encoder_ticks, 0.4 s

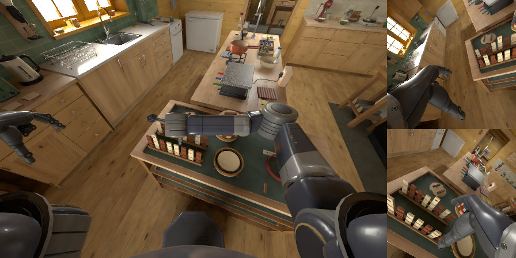R joints 4 78 -90 95 39 -99 105, 475 44 285, 6 5 -100, 96 -27 4, 96, tips 15 -12 123, 24 105 124, 6 106 125, -10 40 66, -22 39 60. L joints -85 -66 146 114 82 -112 2, 314 436 453, 0 0 -100, -100 0 0, 96, tips 15 12 123, 24 -105 124, 6 -106 125, -10 -40 66, -22 -39 60. Torso joints 757. Base. Head 0 52. Camera 109 2 772, 62 0 -78, 0 -100 0
2093,2939,1024,3129,2493,925,3239,96,15,-12,123,24,105,124,6,106,125,-10,40,66,-22,39,60,1075,1292,3712,3342,2977,771,2066,96,15,12,123,24,-105,124,6,-106,125,-10,-40,66,-22,-39,60,757,0,0,2048,2049,2635

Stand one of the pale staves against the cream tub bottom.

2116,2948,960,3138,2542,926,3291,96,15,-12,123,24,106,124,5,106,125,-10,40,66,-21,39,60,1075,1291,3713,3341,2978,771,2066,96,15,12,123,24,-106,124,6,-106,125,-10,-40,66,-21,-39,60,756,0,0,2048,2050,2635
